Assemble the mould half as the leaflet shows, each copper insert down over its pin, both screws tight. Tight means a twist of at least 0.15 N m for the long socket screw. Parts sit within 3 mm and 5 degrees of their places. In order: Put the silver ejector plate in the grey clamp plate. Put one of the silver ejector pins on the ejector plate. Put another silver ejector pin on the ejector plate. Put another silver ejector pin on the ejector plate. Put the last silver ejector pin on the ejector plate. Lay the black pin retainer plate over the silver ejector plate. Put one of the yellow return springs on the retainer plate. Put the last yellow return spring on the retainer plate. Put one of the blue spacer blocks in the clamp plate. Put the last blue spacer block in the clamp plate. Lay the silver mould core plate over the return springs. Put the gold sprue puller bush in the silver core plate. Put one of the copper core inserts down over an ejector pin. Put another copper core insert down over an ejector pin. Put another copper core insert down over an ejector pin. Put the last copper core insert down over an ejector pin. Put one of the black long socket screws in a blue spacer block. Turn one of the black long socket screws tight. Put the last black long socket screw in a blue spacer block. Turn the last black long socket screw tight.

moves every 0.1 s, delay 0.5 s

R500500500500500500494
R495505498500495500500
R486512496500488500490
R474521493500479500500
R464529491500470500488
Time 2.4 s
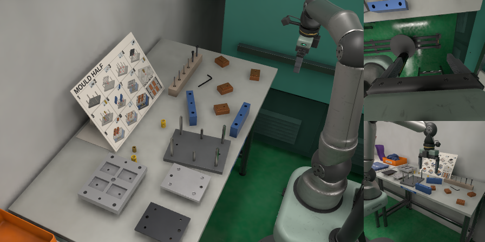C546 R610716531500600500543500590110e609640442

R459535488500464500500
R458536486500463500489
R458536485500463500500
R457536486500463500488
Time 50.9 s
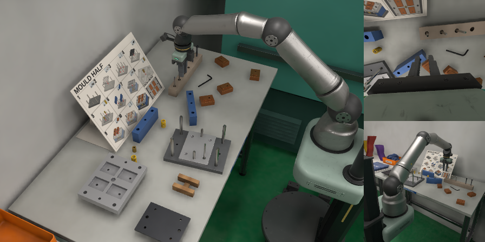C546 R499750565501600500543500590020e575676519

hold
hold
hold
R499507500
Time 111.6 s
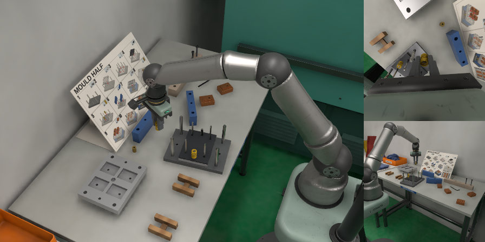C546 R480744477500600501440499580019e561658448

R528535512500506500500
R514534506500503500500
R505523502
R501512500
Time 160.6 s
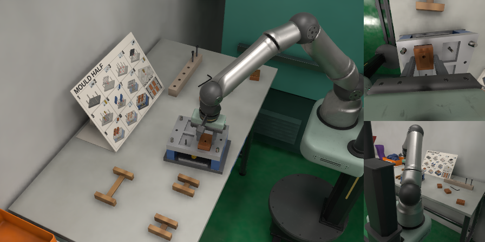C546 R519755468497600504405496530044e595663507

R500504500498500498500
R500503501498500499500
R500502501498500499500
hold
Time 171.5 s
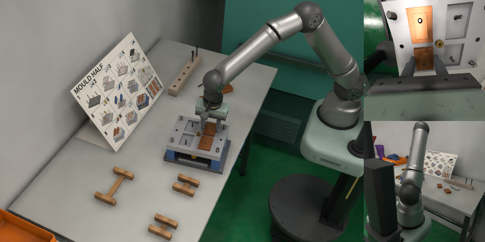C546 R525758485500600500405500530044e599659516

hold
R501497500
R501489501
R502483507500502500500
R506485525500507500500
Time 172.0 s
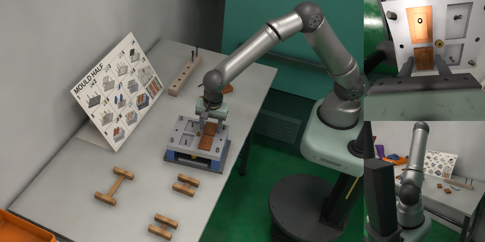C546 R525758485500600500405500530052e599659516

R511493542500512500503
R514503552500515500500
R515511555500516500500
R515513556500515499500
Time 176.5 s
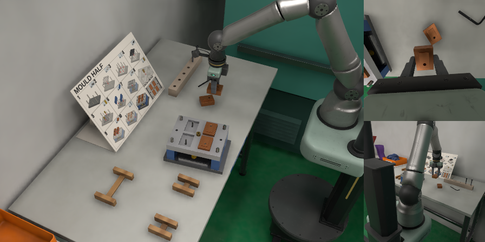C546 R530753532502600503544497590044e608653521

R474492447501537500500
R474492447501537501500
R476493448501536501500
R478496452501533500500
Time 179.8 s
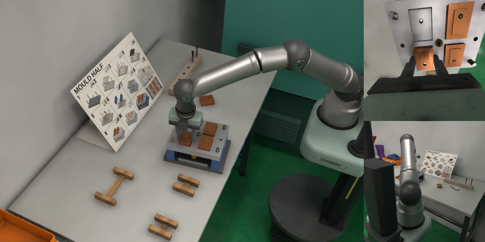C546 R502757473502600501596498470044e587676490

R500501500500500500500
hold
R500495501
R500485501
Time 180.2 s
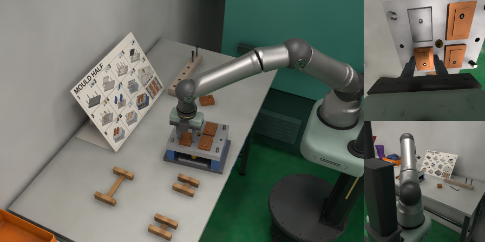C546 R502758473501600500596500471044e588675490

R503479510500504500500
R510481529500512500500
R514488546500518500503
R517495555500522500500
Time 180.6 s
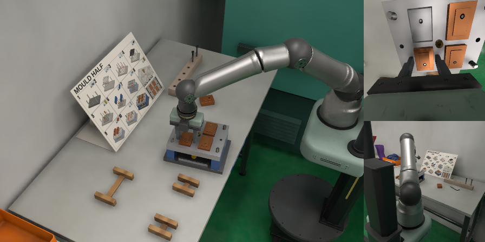C546 R502758473500600500596500471052e588675490

R518501558500524500500
R519503558500523500500
R518503558500523499504
R518503558500524499500
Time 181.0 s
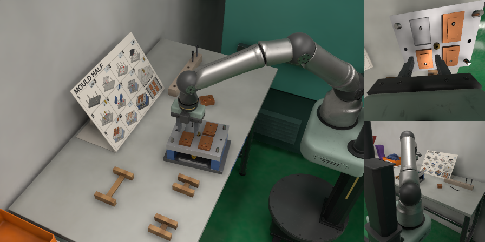C546 R504751479500600500593500463052e591671493

R518503558500524500500
R518503558500523500500
R518507557500523500503
R517516554501522500500
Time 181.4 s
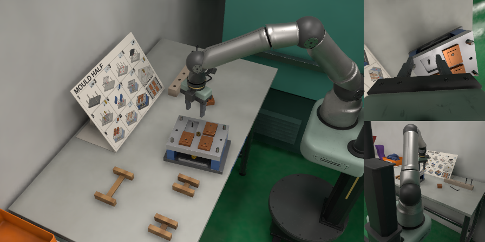C546 R512751504500600500575500433055e598662501

R514527544501518500500
R509541528500511499500
R504544513500505499500
R501535504
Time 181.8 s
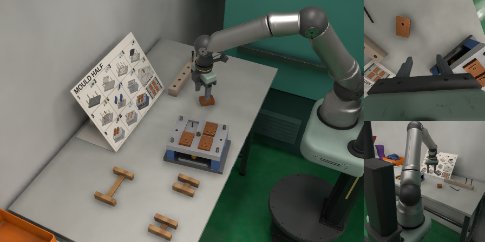C546 R521752532500600499542499409062e601658510

R501521501
R501509500
hold
hold
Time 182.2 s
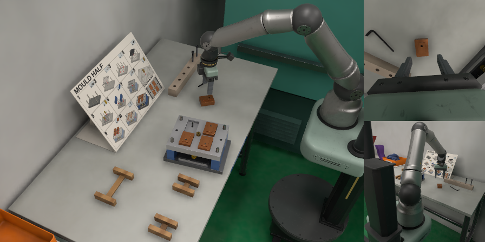C546 R526764548501600500521500402062e597661514

hold
R499505501500500501500
R499510501
R499512501
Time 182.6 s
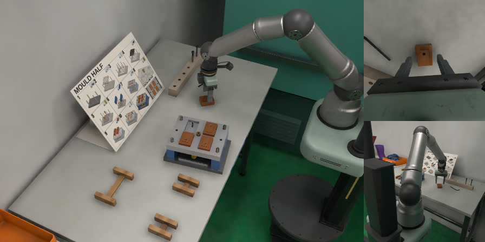C546 R527774550501600500519500402062e592664515

R499511500
R500507500
R501503500500500500460
R500501500500500500460
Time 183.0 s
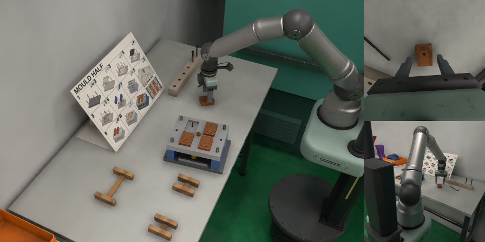C546 R526776550500600500519500402062e592665515

R500501500500500500460
R500501500500500500490
R500499500500500500490
R500489499500500500490
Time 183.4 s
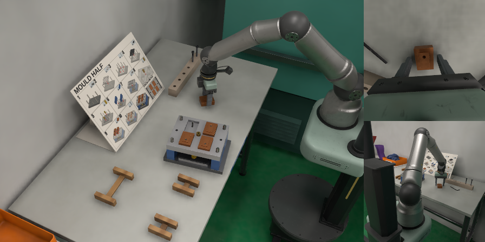C546 R526780550500600500519500402062e590667515

R498476496500498500500
R494463484500491500500
R489458469499484500500
R485463455498477500500
R483472447498473500500
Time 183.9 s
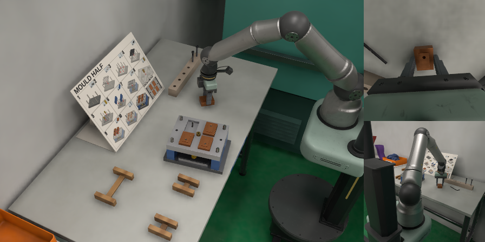C546 R526780550500600500519500402044e590667515

R482477444499471500500
R482477443499471500500
R482477443498471500500
R482477444498471499500
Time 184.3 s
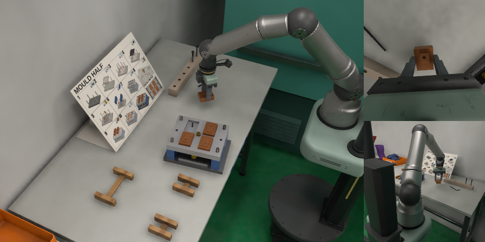C546 R524766542500600500532499405044e596662513

R483479446498472499500
R484483451498475500500
R489497467498483501500
R495510483499491500500
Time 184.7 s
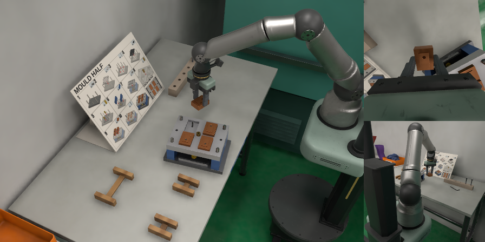C546 R516755518501600498569498428044e598661507

R499510495
hold
hold
hold
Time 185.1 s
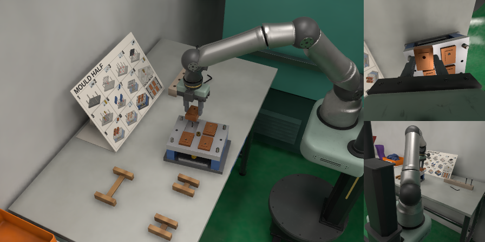C546 R508747495504600496593495463044e594665502

hold
R500500501
R500502501500500501500
R500503501
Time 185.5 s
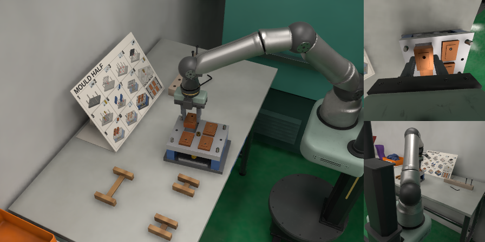C546 R507750490504600496595495470044e592667500

R501503500
R501504500
R501505499
R501507499
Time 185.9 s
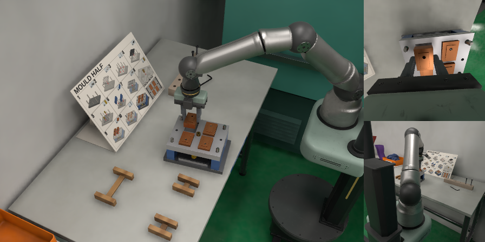C546 R507751491503600496595495470044e592667500

R500509499
R500499500
hold
hold
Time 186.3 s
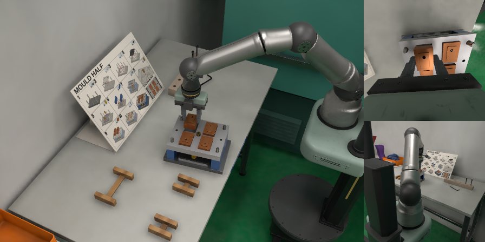C546 R507752491503600496595496470044e592667500

hold
hold
hold
R501496499
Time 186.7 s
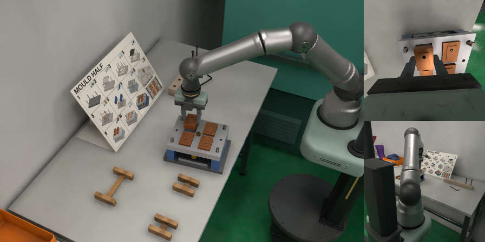C546 R507752490503600496595496470044e592667500

R500495499
R500495500
R500495500
hold
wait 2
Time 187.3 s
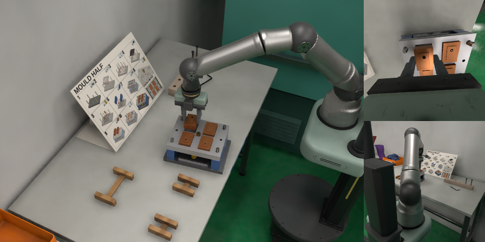C546 R507752490503600496595496470044e592667500

hold
R501499501
R501500501
R501502501
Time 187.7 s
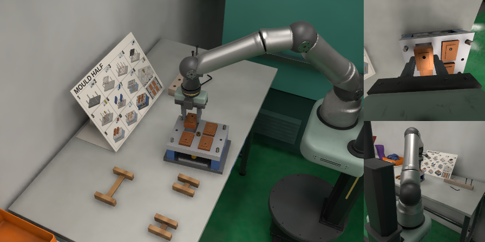C546 R507750490503600496595496470044e592667500

R500503500
R500504499
R500504499
R501504499
R501503500
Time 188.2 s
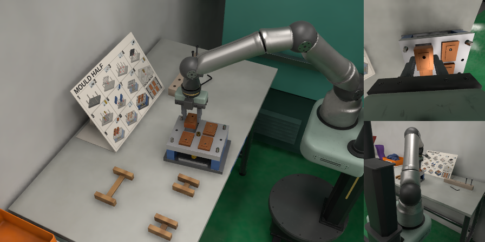C546 R507751490503600496595496470044e592667500

R500502500
R500501500
R499500502
hold
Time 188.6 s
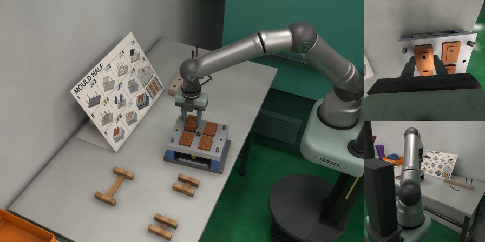C546 R507754490503600496595496470044e592667500

R500500501
R500502500501500501500
R500503500502500501500
R501504500502500501500
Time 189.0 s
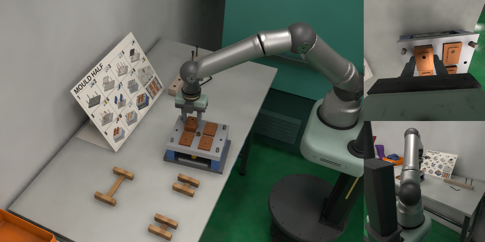C546 R507755490503600496595496470044e591668500

R501504500502500502500
R501503499502500502500
hold
hold
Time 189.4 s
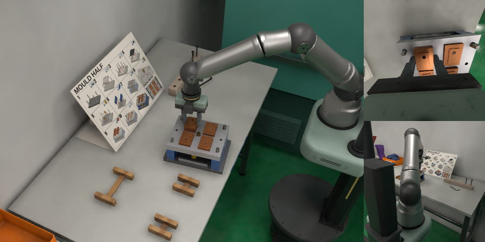C546 R507756490503600497595497470044e591668500

R500499500
hold
R500501500500500500510
R500501500500500500508
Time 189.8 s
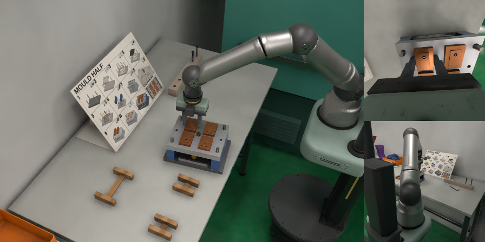C546 R508758490500600500595500470044e592668498

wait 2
R501499500
R500490501
R500480504500498500500
R501478521500493500497
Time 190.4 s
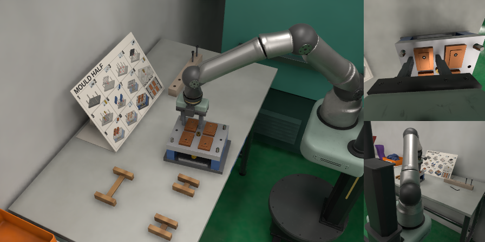C546 R508758490500600500595500470052e592668498

R502482540500487500500
R502489554500482500500
R503497559500480500496
R502500561500479500500
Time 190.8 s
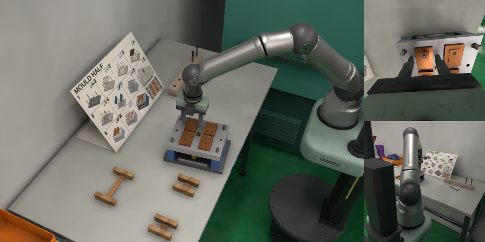C546 R507755490500600500596500471052e592667498

R502500562500479499497
R503500562500479499500
R503501562500480500497
R503500562500480500500
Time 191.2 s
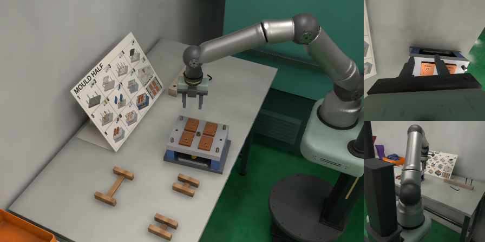C546 R508749509500600500600500492045e595663506

R502500561500479500500
R502501561501479500500
R503500562501479500495
R503500562500479500500
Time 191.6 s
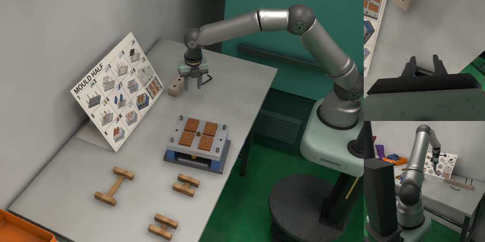C546 R510749536501600500597499524039e594663520

R502500562500479500497
R502501561500479500500
R503501561500480500500
R503502559500481501500
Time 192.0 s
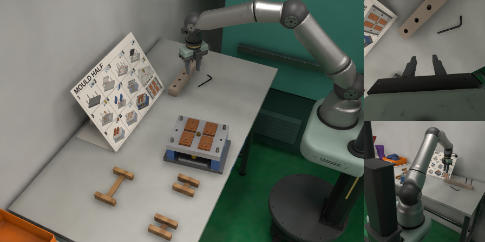C546 R511749564501600500585499553034e593666533

R502504554500482501500
R501511536501487500500
R501517517501494500497
R500512504
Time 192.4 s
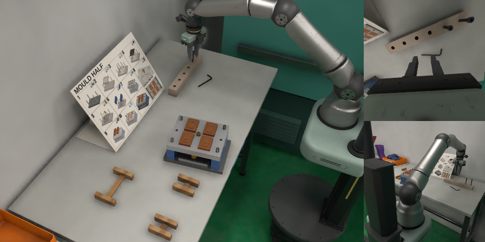C546 R512749591501600500563500577031e591673548

R500505501500500500500
hold
hold
hold
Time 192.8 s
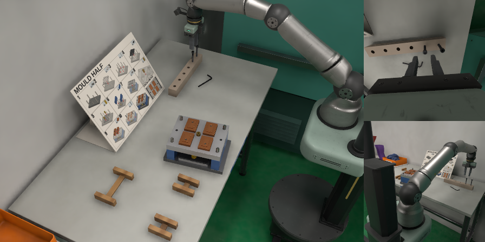C546 R513753611500600500544500590028e589686562

hold
R499505500
R499509500
R499511500
R500509500
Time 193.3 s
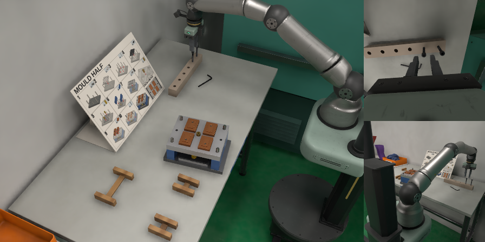C546 R513755611500600500544500590028e589687563

R500506500
R499503500500499500472
hold
R500500500
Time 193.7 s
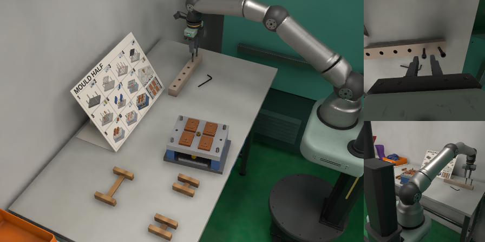C546 R513758611500600500544500590028e588688563

hold
R500498500
R500489500
R500478500
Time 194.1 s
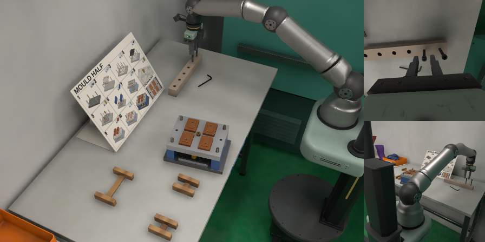C546 R512760611500600500543500590011e588688563

R500468500
R500461500
R500451500
R499445497500499500500
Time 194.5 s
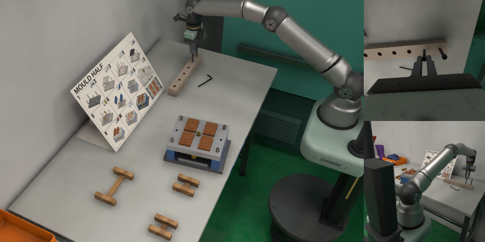C546 R513759611501600500543500590011e588688563

R497450482500491500500
R495460466500481500500
R493476451500473500500
R491492443500468499500
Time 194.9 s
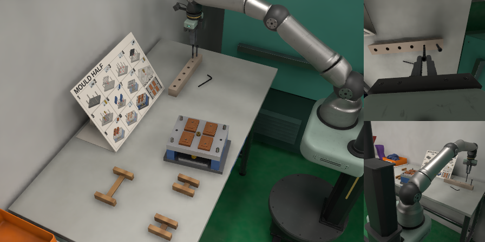C546 R512743611500600500543500590011e589686562

R490499439500466499500
R491500439500466500500
R491500439499466500500
R491500439500466500500
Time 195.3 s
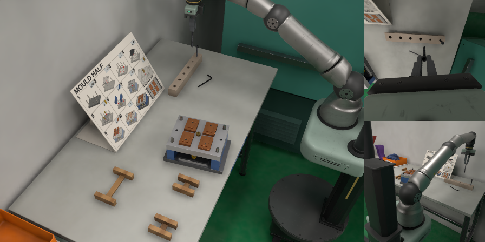C546 R510723598500600500519500598011e589681556

R490500439500466500500
R491499439500466500500
R490500439499466500500
R490501440499466500500
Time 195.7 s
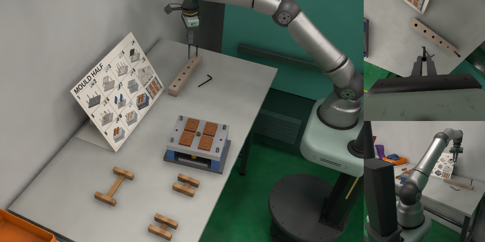C546 R507723574500600500473500596011e592672546

R491500440500466500500
R491500440500466500500
R490500439500466500500
R490501439499466500500
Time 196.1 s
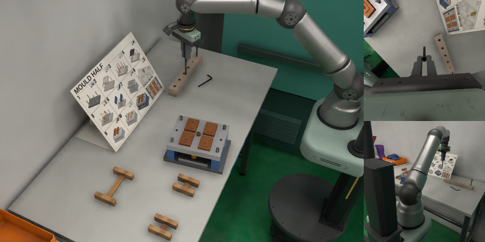C546 R502723547500600501428500570011e592668537

R491500439499466500500
R491502442500467500500
R492514448500471500500
R493525458500477500500
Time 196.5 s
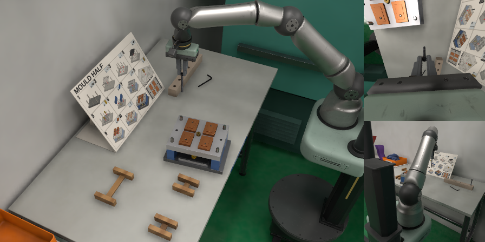C546 R498723520500600500403500524011e589669528

R496527476500487501500
R499523491499495501500
R500512499
R500504500500500500500
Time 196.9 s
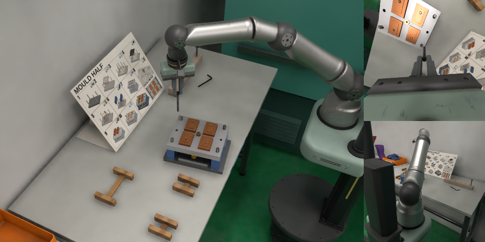C546 R494724494501600500404501473011e582677516

R500500500
hold
R500500501
R500502500
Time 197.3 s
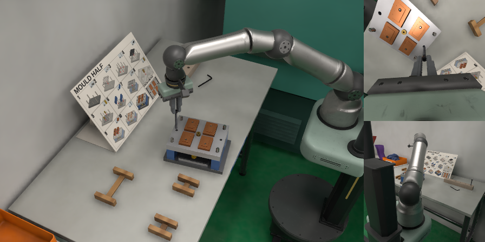C546 R493735485500600500410500457011e579681511

R500503500
R500504501
R500505501
R500505500
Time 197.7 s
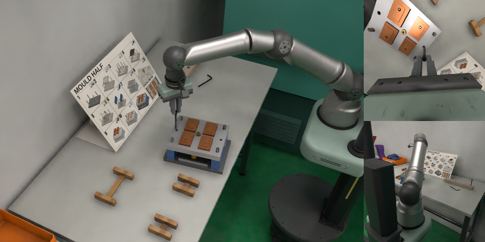C546 R493735485500600500410500457011e579681511

R501504500
R501502500
hold
hold
